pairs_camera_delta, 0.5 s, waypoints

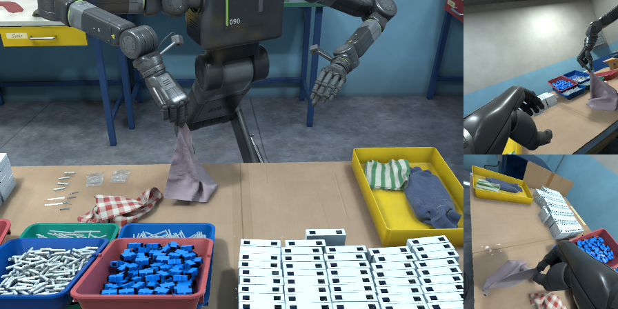R -134 -81 1250, 3 77 63, 69 44 -58, 0, tips 16 40 125, 19 53 126, 7 45 63, -10 43 56, -22 41 51. L 245 -164 1442, -48 87 -10, 14 18 97, 42, tips 15 -18 124, 21 -75 125, 4 -75 125, -13 -76 122, -27 -78 110. Base. Camera 808, -1 -85 -53

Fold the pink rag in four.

R: position x=+44 y=-49 z=-29 rotation rx=-0.1 ry=+2.0 rz=-3.2 thumb thumb_x=+1 thumb_y=+17 thumb_z=-6 index index_x=+1 index_y=-15 index_z=-6 middle middle_x=+0 middle_y=+0 middle_z=+0 ring ring_x=+0 ring_y=+0 ring_z=+0 little little_x=+0 little_y=+0 little_z=+0 | L: position x=+0 y=+0 z=+0 rotation rx=+0.0 ry=+0.0 rz=-0.1 grip=-1 thumb thumb_x=+0 thumb_y=-1 thumb_z=+0 index index_x=+0 index_y=+0 index_z=+0 middle middle_x=+0 middle_y=+0 middle_z=+0 ring ring_x=+0 ring_y=+0 ring_z=+0 | base forward=+0 left=+0 turn_left=+0.0
